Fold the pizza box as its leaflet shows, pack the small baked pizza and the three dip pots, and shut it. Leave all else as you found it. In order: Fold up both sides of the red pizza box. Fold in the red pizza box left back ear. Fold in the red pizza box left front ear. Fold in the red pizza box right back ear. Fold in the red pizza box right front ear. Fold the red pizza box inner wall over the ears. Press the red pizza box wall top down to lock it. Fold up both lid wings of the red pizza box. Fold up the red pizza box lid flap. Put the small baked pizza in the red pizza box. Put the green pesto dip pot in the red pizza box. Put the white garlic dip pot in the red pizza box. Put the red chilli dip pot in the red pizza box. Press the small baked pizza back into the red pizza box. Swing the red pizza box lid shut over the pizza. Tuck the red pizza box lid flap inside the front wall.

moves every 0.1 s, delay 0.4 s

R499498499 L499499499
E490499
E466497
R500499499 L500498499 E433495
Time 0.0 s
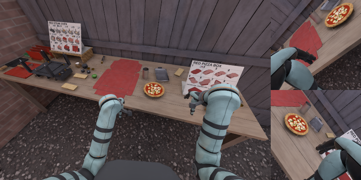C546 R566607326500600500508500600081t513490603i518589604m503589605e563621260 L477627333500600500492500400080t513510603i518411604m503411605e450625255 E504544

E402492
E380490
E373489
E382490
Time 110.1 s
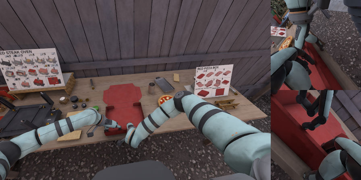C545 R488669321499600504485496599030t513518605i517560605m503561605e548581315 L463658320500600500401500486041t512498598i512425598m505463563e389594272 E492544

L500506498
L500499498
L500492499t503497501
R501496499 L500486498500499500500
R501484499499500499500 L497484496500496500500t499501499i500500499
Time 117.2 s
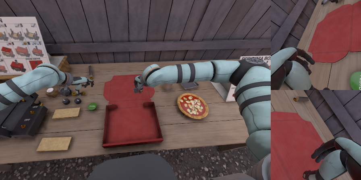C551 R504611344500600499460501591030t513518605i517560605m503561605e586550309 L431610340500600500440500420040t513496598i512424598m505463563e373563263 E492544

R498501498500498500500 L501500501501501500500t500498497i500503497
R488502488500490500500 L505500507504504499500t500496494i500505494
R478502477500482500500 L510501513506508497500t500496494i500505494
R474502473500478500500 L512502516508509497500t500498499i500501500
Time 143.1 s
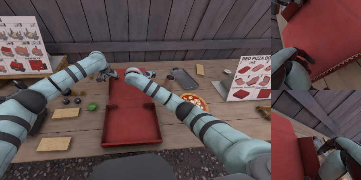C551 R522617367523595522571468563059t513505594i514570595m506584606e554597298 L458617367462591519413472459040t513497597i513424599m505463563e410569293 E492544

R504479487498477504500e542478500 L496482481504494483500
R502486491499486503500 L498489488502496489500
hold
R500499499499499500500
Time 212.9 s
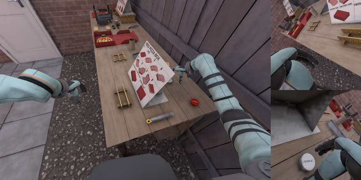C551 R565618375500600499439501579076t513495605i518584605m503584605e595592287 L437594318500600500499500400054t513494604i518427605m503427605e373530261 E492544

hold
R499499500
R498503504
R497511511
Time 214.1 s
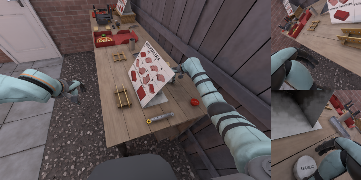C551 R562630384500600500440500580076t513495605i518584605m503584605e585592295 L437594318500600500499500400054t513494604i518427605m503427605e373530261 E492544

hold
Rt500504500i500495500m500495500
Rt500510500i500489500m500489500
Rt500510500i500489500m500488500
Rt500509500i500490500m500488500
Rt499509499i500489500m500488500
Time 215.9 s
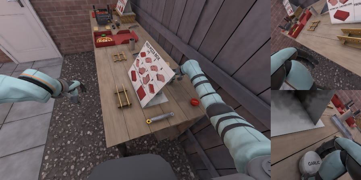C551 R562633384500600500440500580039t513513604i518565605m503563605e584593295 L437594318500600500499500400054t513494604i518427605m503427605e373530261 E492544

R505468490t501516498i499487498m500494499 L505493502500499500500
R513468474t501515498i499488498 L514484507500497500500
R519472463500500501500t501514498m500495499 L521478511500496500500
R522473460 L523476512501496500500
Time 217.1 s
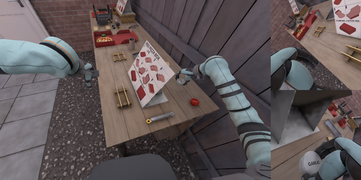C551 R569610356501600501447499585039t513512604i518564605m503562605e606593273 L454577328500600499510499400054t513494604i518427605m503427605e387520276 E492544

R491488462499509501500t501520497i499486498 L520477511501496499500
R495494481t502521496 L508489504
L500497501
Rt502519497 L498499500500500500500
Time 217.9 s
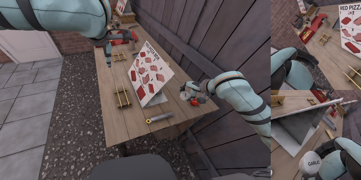C551 R561601325500600501471499596039t513512604i518564606m503562605e618588257 L471558339500600500521500402054t513494604i518427605m503427605e407509285 E492544

B497494473
B495491460
B494489448
B493487439
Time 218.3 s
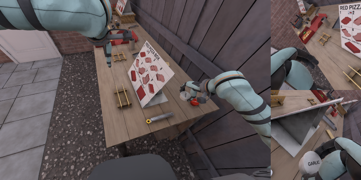C551 R562601325500600500470500596039t513511604i518564606m503562605e618588257 L472559338500600500521500402054t513494604i518427605m503427605e408508285 E492544

B493486432
B492485428
B492485428
B492485430
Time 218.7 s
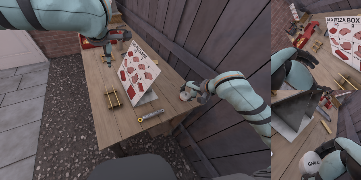C551 R562601325500600500470500596039t513511604i518564606m504562605e619588256 L472559338500600500521500402054t513494604i518427605m503427605e408508285 E492544

Ri499489498 B493486436
B494488444
B495490454
B496493467
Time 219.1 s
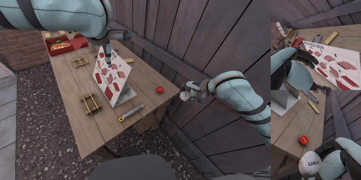C551 R562602325500600500470500596039t513511604i518564606m504562605e618588256 L472559338500600500521500402054t513494604i518427605m503427605e407508285 E492544

B498496481
hold
hold
hold
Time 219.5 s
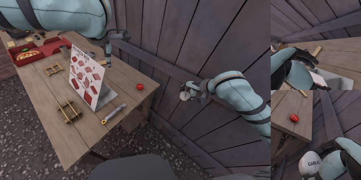C551 R561602325499600500470500596039t513511604i518564606m504562605e617588257 L471559338500600500521500402054t513494604i518427605m503427605e406509285 E492544

hold
hold
hold
hold
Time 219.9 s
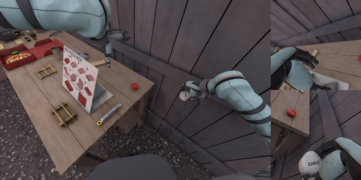C551 R561601325500600500470500595039t513511604i518564606m504562605e618588257 L471559339500600500521500402054t513494604i518427605m503427605e407509285 E492544

hold
L512514507500501500500t500501500i500499500m500499500
L525529514500502500500t500507500i500493500m500493500
L530534517500503500500t500511500i500490500m500489500
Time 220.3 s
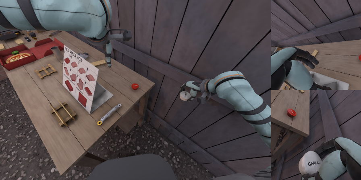C551 R562601325500600500470500595039t513511604i518564606m504562605e618588257 L472559338500600500521500402054t513494604i518427605m503427605e407508285 E492544

L531534517501503499500
L530535516501503499500
L529534516501503500500
L529534516501503500500
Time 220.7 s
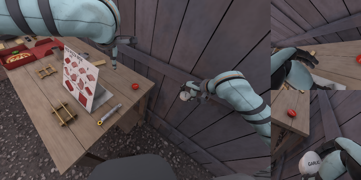C551 R562601325500600500470500596039t513511604i518564606m504562605e618588257 L477565342500600500520500402057t513496604i518425605m503426605e413512290 E492544

L528535516501502499500
L521538516501502499500
L512541515
L503544514
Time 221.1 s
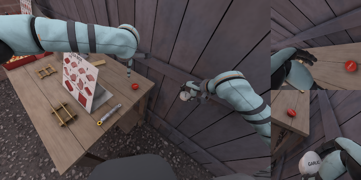C551 R561601325500600500470500596039t513511604i518564606m504562605e618588257 L491581349499600499515499401076t513505604i518417605m503417605e426523298 E492544

L497546514
L495546514
L495543512
L497526507
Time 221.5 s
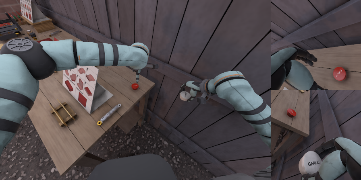C551 R561601325500600500470500596039t513511604i518564606m504562605e618588257 L500598357499600499513499401076t513505604i518417605m503416605e437537301 E492544

L498508502
Rt502515498
hold
hold
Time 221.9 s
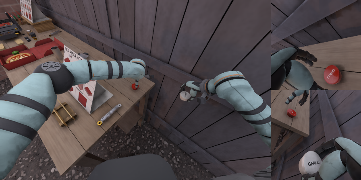C551 R561601325500600500470500596039t513511604i518564606m504562605e618588257 L499618363500600499513499401076t513505604i518417605m503416605e441551301 E492544

hold
hold
L498498498
L498498498
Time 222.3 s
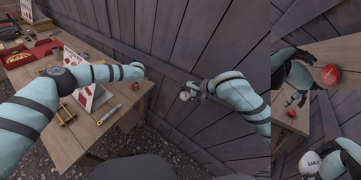C551 R561601325500600500470500596039t513511604i518564606m504562605e618588257 L499620364500600500512500401076t513505604i518417605m503416605e442553301 E492544

hold
hold
L500507505
L500516510
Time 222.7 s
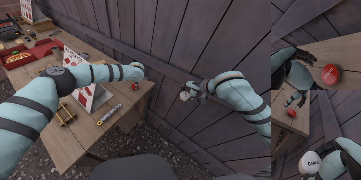C551 R561601325500600500470500596039t514511604i518564606m504562605e618588257 L499620364500600500513500401076t513505604i518417605m503416605e441553301 E492544

L500519507
L500517502
L499516500
L498514499
L499508498
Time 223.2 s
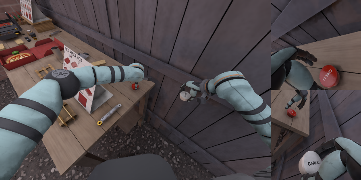C551 R561601325500600500470500596039t514511604i518564606m504562605e618588257 L499624367500600500513500401076t513505604i518417605m503416605e444557301 E492544

hold
hold
hold
Lt500494500i500506500m500506500
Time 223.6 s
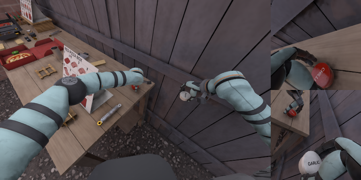C551 R561601325500600500470500596039t514511604i518564606m504562605e618588257 L499632368500600500512500401076t513505604i518417605m503416605e447562300 E492544

Lt500488500i500512500m500511500
Lt500488500i500512500m500512500
Lt500488500i500512500m500512500
Lt500488500i500510500m500512500
Lt500492500i499505500m500502500
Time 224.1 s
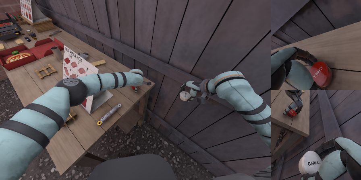C551 R561601325500600500470500596039t514511604i518564606m504562605e618588257 L499633368500600500512500401070t513502605i518420605m503419605e447563299 E492544

Lt501483498i499510499m500503499
Lt502473494i499517497m500506498
Lt502472493i499519496m500508498
Rt500516498 Lt502472492i499523495m500512498
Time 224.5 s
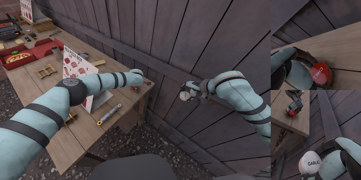C551 R561601325500600500470500596039t514511604i518564606m504562605e618588257 L499633368500600500512500401043t513490605i518433605m503434605e447563299 E492544

Li499523494m501512497
hold
Lt502474493i500520495m501510498
L499490498t502477494i500517496m500508498e499492501
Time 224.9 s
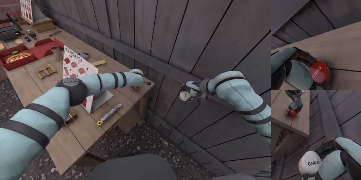C551 R561601325500600500470500596039t514511604i518564606m504562605e618588257 L499633368500600500512500401039t513485604i518433605m503433605e447563299 E492544

L499476498t502478495i499516497e495483503
L500465490t502479495i499515497m500507498e487476504
L501459477t502480496m501507499e480469504
L500458468m501506499
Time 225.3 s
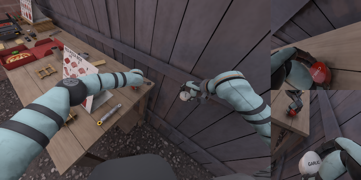C551 R561601325500600500470500596039t513511604i518564606m504562605e618588257 L499633367500600500512500401039t513486604i518435605m503435605e447563299 E492544

L498459465t501481496i499514497
L491465463499501500500
L480475461
L471481459
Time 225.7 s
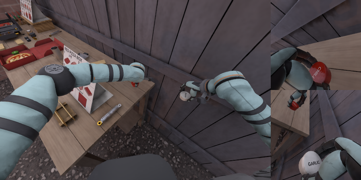C551 R561602325500600500470500595039t513511604i518564606m504562605e618588257 L499618361500600501512501401039t513486604i518435605m503435605e441552301 E492544

L468483458t502480496i499515497m500507498
L468483458
L469483458
L469484458
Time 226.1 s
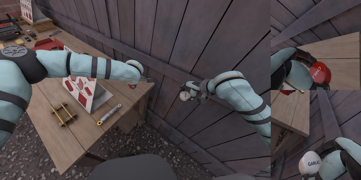C551 R561602325500600500470500595039t513511604i518564606m504562605e618588257 L493605345501600501511501401039t513486604i518435605m503435605e429539301 E492544

L469484459t502479496i499516497
L476487468
L488493484
Rt502515498i498488497
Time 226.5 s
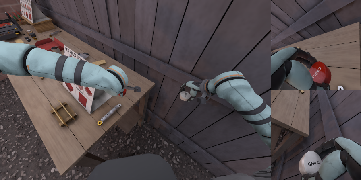C551 R562602325500600500470500595039t513511604i518564606m504562605e618588257 L480598327501600501511501401039t513486604i518435605m503435605e414529296 E492544

Lt501478495
hold
Rt501517497
Rt501519497i500487497m500494498 Lt502477495 B499501499
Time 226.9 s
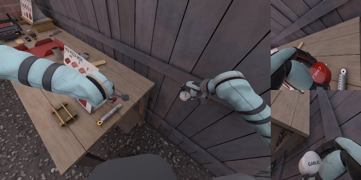C551 R562601325500600500470500595039t513511604i518564606m504562605e618588257 L472594317500600501511501401039t513487604i518435605m503435605e404523291 E492544

Rt501520497i500486497 B499503499
B498505498
Rt500520497 B498507498
Rt500519497 B498508498
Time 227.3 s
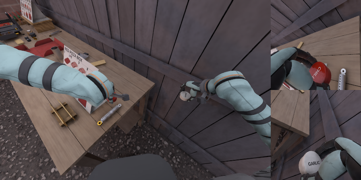C551 R562602325500600500470500596039t514511604i517564605m504562605e618588257 L472594317500600500512500401039t513487604i518435605m503435605e404523290 E492544

B497508497
B496509497
B497509497
B497509497
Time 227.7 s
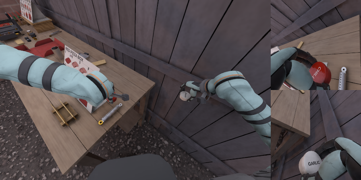C551 R561602325500600500470500596039t513512604i518564605m503562605e618588257 L471594317500600500512500401039t513486604i518435605m503435605e404523291 E492544

B497509497
B497509497
L499499499t501478495 B497507497
B498506498
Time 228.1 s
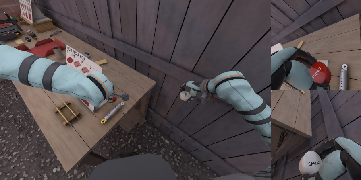C551 R562601325500600500470500596039t513512604i518564605m503562605e619588257 L472594317500600500512500401039t513486604i518435605m503435605e405523291 E492544

Rt501518497i499487497 B498505499
B499503499
B499501499
hold
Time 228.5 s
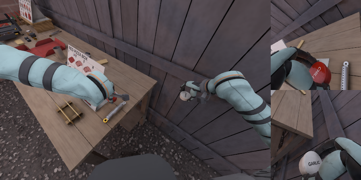C551 R562601325500600500470500596039t513512604i518564605m503562605e619588257 L472594317500600500512500401039t513486604i518435605m503435605e405523291 E492544

hold
hold
hold
hold
